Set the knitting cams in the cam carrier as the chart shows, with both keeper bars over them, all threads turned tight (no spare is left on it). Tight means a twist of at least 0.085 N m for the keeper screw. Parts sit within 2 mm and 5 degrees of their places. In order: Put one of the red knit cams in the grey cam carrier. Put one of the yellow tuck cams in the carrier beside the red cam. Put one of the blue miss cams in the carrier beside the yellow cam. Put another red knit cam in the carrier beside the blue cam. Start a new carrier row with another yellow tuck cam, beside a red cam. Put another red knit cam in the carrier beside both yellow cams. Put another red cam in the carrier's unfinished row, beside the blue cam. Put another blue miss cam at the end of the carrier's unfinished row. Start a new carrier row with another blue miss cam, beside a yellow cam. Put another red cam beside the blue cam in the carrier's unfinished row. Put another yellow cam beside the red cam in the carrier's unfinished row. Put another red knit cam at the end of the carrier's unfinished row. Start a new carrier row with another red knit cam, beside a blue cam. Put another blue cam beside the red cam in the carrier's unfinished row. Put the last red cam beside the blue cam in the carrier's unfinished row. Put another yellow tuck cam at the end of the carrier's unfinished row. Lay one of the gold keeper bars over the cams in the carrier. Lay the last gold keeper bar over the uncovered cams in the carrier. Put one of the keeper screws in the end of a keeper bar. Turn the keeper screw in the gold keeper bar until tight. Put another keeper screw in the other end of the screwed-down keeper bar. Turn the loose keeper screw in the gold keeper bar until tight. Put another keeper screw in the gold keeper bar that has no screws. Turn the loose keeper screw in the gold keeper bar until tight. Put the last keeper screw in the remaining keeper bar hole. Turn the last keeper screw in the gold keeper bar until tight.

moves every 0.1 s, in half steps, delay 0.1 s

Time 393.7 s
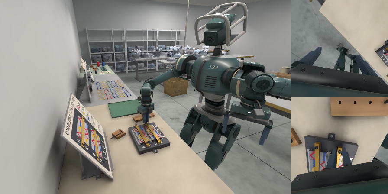C522 R502629454499600501553500585017e508586528 L593586360499600500420500560110e666546347

R503500499500382500500
R501498498499382502500
R500498500499380502500
R500500500500380500500
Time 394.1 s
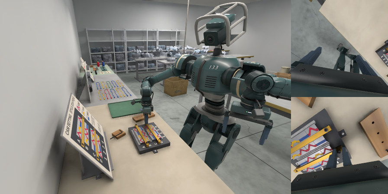C522 R502629454499600501478499598017e506582529 L593586360499600500420500560110e666546347

R500500500500380500500
R500500500500382500500
R502500501500382500500
R500500500500380500500
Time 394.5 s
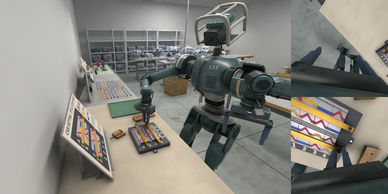C522 R502629454499600500410499544017e504577529 L593586360499600500420500560110e666546347

R500500500500380500500
R500500500500382500500
R500498500500382500500
R500498500500380500500
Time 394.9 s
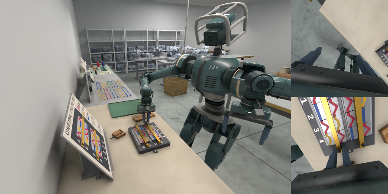C522 R502629454500600500410500457017e502574529 L593586360499600500420500560110e666546347

R500500500500380500500
R500500500500380500500
R500500500499380502500
R500500500500382500500
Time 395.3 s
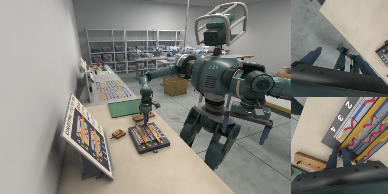C522 R502629454500600500478500403017e501570529 L593586360499600500420500560110e666546347

R500500500500382500500
R500500500500380500500
R500500500500380500500
R500500500500386500500
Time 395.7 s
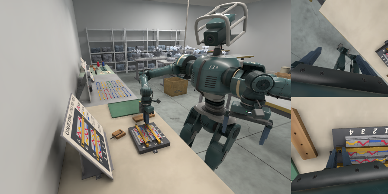C522 R502629454500600501562500422017e500567529 L593586360499600500420500560110e666546347

R500500500499410502500
R500498500499438502483
R500500500500466500500
hold
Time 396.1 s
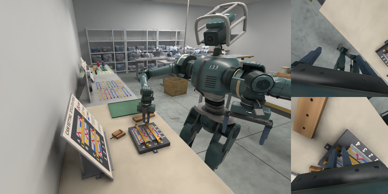C522 R502629454500600500598500481012e500565529 L593586360499600500420500560110e666546347

hold
hold
hold
R500500500500522500500
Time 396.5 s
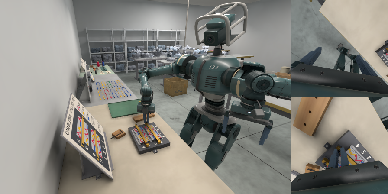C522 R502629454500600500599500483009e500565529 L593586360499600500420500560110e666546347

R500500500500548500500
R500500500500580500500
R500500500500606500500
R498500499500616500500
